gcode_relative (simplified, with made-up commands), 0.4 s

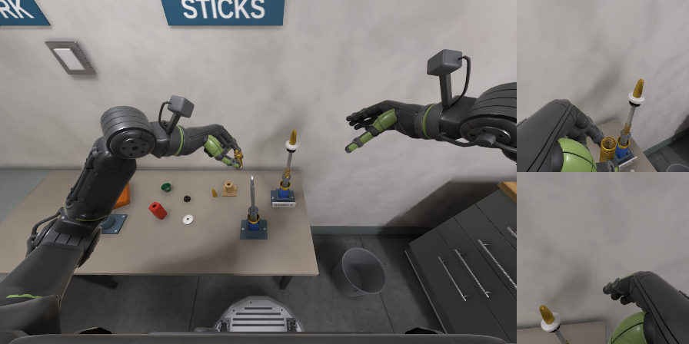R 461 -222 404, 23 63 -74, 94 -34 0, 96, tips 15 -12 123, 21 106 124, 4 106 125, -13 107 122, -28 104 102. L 421 51 353, -11 -64 -76, -99 17 0, 5, tips 16 -34 125, 15 -62 126, 7 -44 66, -10 -42 59, -21 -40 54. Base. Head 0 49. Camera 101 -1 673, 66 0 -75, 0 -100 0

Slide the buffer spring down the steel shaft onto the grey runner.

T2 G91 G1 X-17.1 Y-23.0 Z-1.3 A0.5 B0.1 C0.0 S0.0
